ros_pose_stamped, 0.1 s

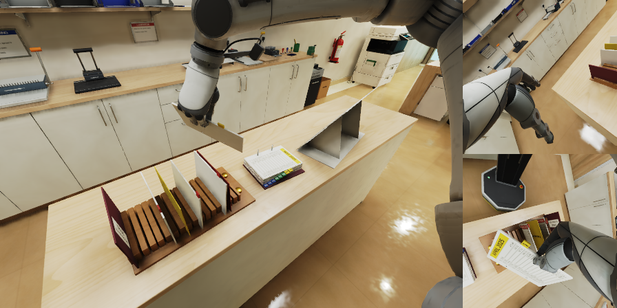R 582 -63 352, 57 -13 -81, -59 63 -51, 0, tips 18 44 133, 18 57 135, 7 49 68, -11 46 60. L 429 500 377, 0 0 -100, -100 -1 0, 104, tips 9 10 133, 25 -112 135, 6 -113 135, -11 -113 131. Base. Head -14 38. Camera 138 -18 587, 76 -19 -62, -24 -97 0
right_pose: {position: {x: 0.5822, y: -0.0631, z: 0.3515}, orientation: {x: -0.389, y: 0.870, z: -0.184, w: 0.243}}
right_gripper: {position: 0.0000}
right_thumb: {thumb_x: 0.0176, thumb_y: 0.0445, thumb_z: 0.1334}
right_index: {index_x: 0.0179, index_y: 0.0574, index_z: 0.1353}
right_middle: {middle_x: 0.0070, middle_y: 0.0485, middle_z: 0.0681}
right_ring: {ring_x: -0.0108, ring_y: 0.0464, ring_z: 0.0599}
left_pose: {position: {x: 0.4292, y: 0.5000, z: 0.3774}, orientation: {x: 0.709, y: -0.705, z: 0.001, w: 0.003}}
left_gripper: {position: 0.1037}
left_thumb: {thumb_x: 0.0088, thumb_y: 0.0100, thumb_z: 0.1331}
left_index: {index_x: 0.0249, index_y: -0.1124, index_z: 0.1349}
left_middle: {middle_x: 0.0065, middle_y: -0.1126, middle_z: 0.1353}
left_ring: {ring_x: -0.0113, ring_y: -0.1132, ring_z: 0.1313}
base: {forward: 0.0000, left: 0.0000, turn_left: 0.000}
head: {pan: -0.243, tilt: 0.662}

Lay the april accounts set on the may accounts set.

right_pose: {position: {x: 0.5961, y: -0.1300, z: 0.3375}, orientation: {x: -0.439, y: 0.810, z: -0.239, w: 0.307}}
right_thumb: {thumb_x: 0.0226, thumb_y: 0.0835, thumb_z: 0.1114}
right_index: {index_x: 0.0268, index_y: 0.0164, index_z: 0.1083}
right_middle: {middle_x: 0.0070, middle_y: 0.0480, middle_z: 0.0684}
right_ring: {ring_x: -0.0107, ring_y: 0.0462, ring_z: 0.0602}
left_pose: {position: {x: 0.4294, y: 0.4995, z: 0.3777}, orientation: {x: 0.709, y: -0.705, z: 0.000, w: 0.002}}
base: {forward: 0.0001, left: 0.0000, turn_left: 0.000}
